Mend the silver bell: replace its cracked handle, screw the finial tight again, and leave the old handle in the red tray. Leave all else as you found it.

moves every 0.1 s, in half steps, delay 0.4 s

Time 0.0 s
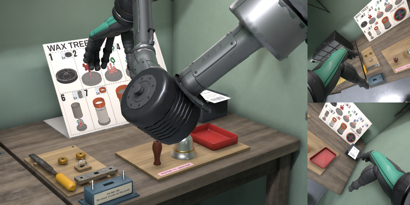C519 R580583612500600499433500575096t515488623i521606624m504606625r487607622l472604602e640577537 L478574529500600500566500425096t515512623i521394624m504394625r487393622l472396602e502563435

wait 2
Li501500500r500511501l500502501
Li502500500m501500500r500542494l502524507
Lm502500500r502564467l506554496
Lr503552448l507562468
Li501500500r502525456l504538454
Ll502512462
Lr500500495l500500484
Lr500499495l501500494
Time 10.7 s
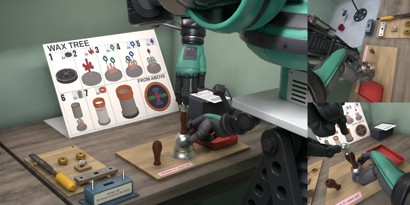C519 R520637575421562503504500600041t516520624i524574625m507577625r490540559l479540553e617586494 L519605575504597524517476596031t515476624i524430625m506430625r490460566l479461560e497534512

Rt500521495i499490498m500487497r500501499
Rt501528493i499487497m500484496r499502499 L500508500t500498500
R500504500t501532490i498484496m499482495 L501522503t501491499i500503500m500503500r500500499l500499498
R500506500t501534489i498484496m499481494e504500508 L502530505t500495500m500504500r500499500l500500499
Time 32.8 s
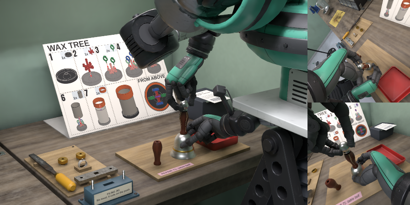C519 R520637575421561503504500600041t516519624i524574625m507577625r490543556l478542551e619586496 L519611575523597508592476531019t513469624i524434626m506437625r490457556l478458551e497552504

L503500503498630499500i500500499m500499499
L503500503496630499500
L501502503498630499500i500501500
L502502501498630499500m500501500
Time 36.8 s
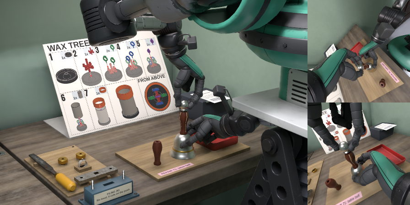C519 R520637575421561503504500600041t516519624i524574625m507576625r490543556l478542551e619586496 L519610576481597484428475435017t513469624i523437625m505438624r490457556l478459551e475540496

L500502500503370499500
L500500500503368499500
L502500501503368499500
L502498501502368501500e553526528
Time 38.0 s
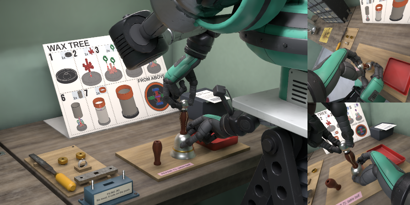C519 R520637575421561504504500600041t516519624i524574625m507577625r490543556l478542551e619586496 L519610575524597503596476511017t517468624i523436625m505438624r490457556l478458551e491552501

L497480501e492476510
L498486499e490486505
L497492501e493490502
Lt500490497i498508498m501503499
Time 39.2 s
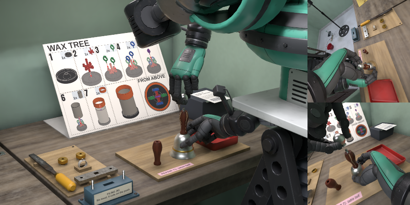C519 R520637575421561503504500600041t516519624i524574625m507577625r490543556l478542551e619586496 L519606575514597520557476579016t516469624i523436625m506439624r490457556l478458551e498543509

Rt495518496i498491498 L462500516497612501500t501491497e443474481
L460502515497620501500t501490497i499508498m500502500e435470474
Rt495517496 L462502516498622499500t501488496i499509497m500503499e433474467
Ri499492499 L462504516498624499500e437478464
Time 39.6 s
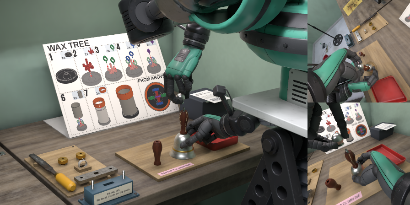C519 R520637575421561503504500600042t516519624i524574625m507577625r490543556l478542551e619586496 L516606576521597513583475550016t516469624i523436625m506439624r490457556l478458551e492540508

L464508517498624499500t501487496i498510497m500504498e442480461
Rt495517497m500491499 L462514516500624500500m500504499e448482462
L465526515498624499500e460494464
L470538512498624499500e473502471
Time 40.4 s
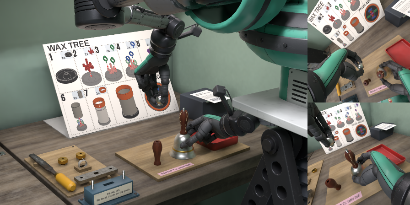C519 R520637575421561504504500600042t516519624i525574625m508577625r490543556l478542551e618586496 L501611580509597477539475411016t516468624i524436625m506440624r490457556l478458551e472533495

L504574501501588498500
L504576500500570500500
L502574501500546500500
L501562503500524500500
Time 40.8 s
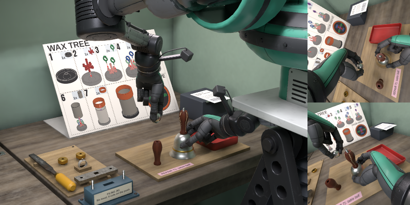C519 R519637575421561504504500600042t516519624i525574625m508577625r490543556l478542551e618586496 L499625581493597477472476407015t516468624i524436625m506440624r490457556l478458551e475540496

L499544502t500489497i499509498
L499526502t500496499i499504499m500501499
L499514502t500501500i500499500m500499500
hold
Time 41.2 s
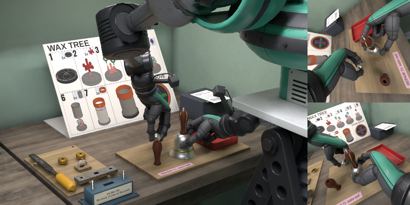C519 R519637575421561504504500600042t516519624i525574625m508577625r490543556l478542551e618586496 L500639581486597480442476423015t516468624i524436625m506440624r490457556l478458551e487549500

Lt500501500i500498500m500498500
Lt500502500i500497500m500497500
Rt496516497m499490498
Li500497500m500498500
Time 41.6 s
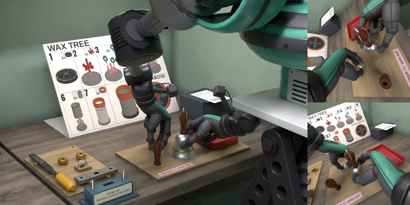C519 R520637575421561504504500600042t516519624i525574625m508577625r490543556l478542551e618586496 L500643581485597481441476423018t515470624i524435625m506439624r490457556l478458551e490551500

Li500497500
hold
hold
L499502502i500498501
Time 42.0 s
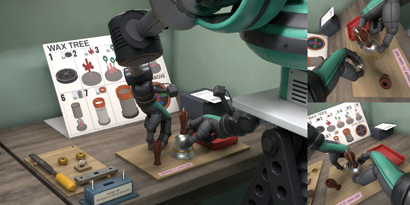C519 R520637575421561504504500600042t516519624i525574625m508577625r490543556l478542551e618586496 L500643581485597481441476423023t515472624i524433625m506436624r490457556l478458551e490551500

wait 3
L497490501t500505500i500492500m500494500r500501502l500501501
L497472501t500507500i500489500m500492501r500502504l500501504
L497450501503496497500i500493500r501503505l500501503
L498432499508492495500i500500501r500501506l501501505e432464471
Rt497517497i498493499 L496412499512488492500i500503500m500498500r500500504e422454463
L499398497514486490500t500501500i500503500r500500504l500500503e426452458
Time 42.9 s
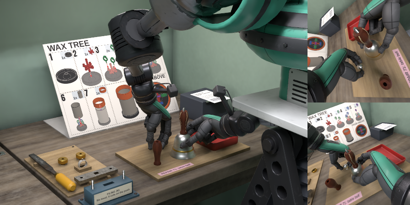C519 R520637575421561504504500600042t516518624i525574625m508577625r490543556l478542551e618586496 L500641581485597481441476423029t515474624i523428625m506433624r490458557l478459551e488550500

L513396494515484488500l500500502e435456452
L532402488516486487500r500500502l500500502e446460456
L561430480515488488500
L582460475512492492500r500500501
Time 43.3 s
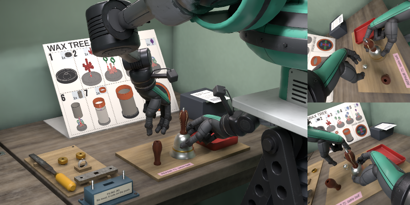C519 R520637575421561504504500600042t516518624i525574625m508577625r490543556l478542551e618586496 L500629581489598486444482419037t515479624i523425626m506427625r490459563l479460556e477544495

L584498476507496494500l501501501
L567524480504498495500t500499501i500503500m500502501
L538546489t500493501i500508500m500507501
L514548497t500489500i500511500m500511500
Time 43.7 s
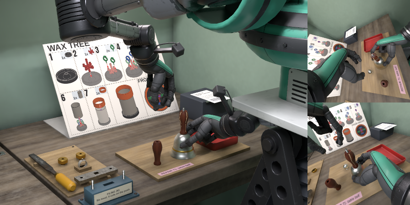C519 R519637575421561504504499600042t516519624i524575626m508577625r490543556l478542551e618586496 L508609579498600497452497412038t515479624i523427625m506427625r490459566l478460559e465536486

L501542503t500495499i500502499m500502499
L499528502t500498500i500502500m500502500
Li500501500m500501500
Lt501495499i500505500m500505499r500500499l500500499
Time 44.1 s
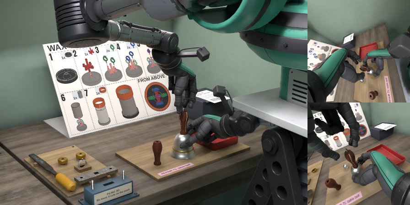C519 R520637575421561504504499600042t516519624i524575626m508577625r490543556l478542551e618586496 L519614575500600500453500412030t515476625i524431626m506431626r490460566l479461560e467540486

L499500502t501491498i500506499m500506498r500500497l500500497
Lt500499500i501500500m501500500r499500500l500499500
Lt500497499i500500499m500502499
L499490502t500492498i499502499m500505498r500499498l500499499
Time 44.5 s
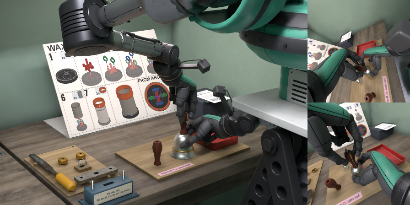C519 R519637575421561504504499600042t516519624i524575626m508577625r490543556l478542551e618586496 L519619575500600500453500412022t515472625i524436625m506435625r490460566l479461560e468542486

L499468502t500489497i499504499m500506498r501500497
L499442502m500506498e484468498
L499420502r500500497l501499498
L504410508500498500500t500493498l501499498
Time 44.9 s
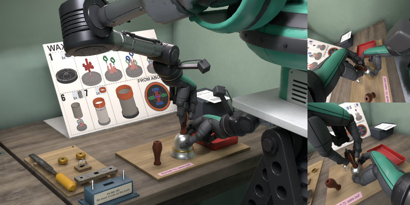C519 R520637575421561504504499600042t516519624i524575626m508577625r490543556l478542551e618586496 L519619575500600500453500412019t516470624i524438625m506435625r489460566l479460559e468542486

L510408519500496500500t500494499i500502500m500505499r500500497l501499498
L527434542500492500500r500500497l500500498
L546474571500486500500t500493498l500500498
L558512590499480502500r500499497l500500498e573508580
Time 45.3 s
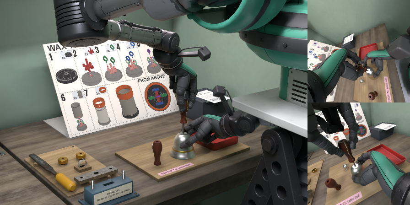C519 R519637575421561504504499600042t516519624i524575626m508577625r490543556l478542551e618586496 L519609575500600500453500412017t515469624i524439625m506435625r490460562l479460557e466537485

L564530598500478500500i499502499m499505498l500499498e589514582
L558546590502480501500t500492498i499503499m499506498l500499498e593520571
L549570576502480501500t500491498m499507497r499499499
L534590553502484501500
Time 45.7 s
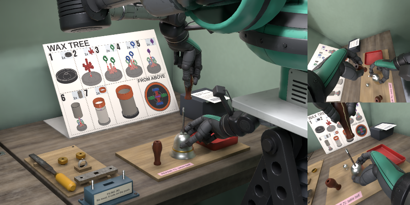C519 R519637575421561504504499600042t516519624i524575626m508577625r490543556l478542551e618586496 L526596585500600500460500408017t515469624i524439625m507435626r490459558l479459553e472534496

L520602533502488501500t500490498i500504499r499499499
L507596515502492501500r500499499e561556501
L502576507
L499550502
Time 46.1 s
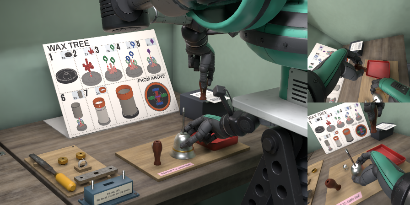C519 R520637575421561504504499600042t516518624i524575626m508577625r490543556l478542551e618586496 L537607601500600499473499404017t515469624i523439625m506436625r490458556l478458551e491539508

L497526501502498501500
L497512501t499493498i499501499m501505498
hold
hold
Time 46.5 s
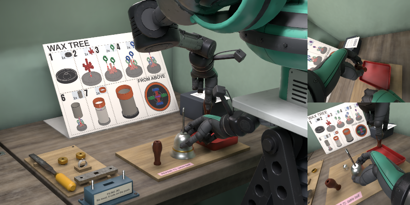C519 R520637575421561504504499600042t516518624i524575626m508577625r490543556l478542551e618586496 L539624604500600499478500403016t515469624i524440625m506436625r490457556l478458551e501548508

Li500502500
hold
L499504502
L499518502
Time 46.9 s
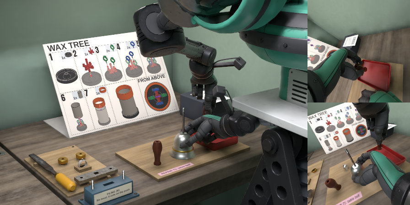C519 R519637575421561504504499600042t516518624i524575626m508577625r490543556l478542551e618586496 L538626604500600500478500402017t515469624i523439624m507436625r490457556l478458551e502548508

L499534502
L499538502
L500532500t500495499m499504499
L499520502t500498500i500501500m500501500
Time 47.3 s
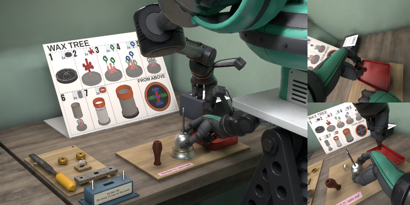C519 R519637575421561504504499600042t516518624i524575626m508577625r490543556l478542551e618586496 L538626604500600500478500402017t515469624i524439625m507436625r490457556l478458551e503549508

L499510502t500501500i500499500m500499500
L499504502t500501500i500498500
Lt500502500i500497500m500498500
Lt500502500i500497500m500498500
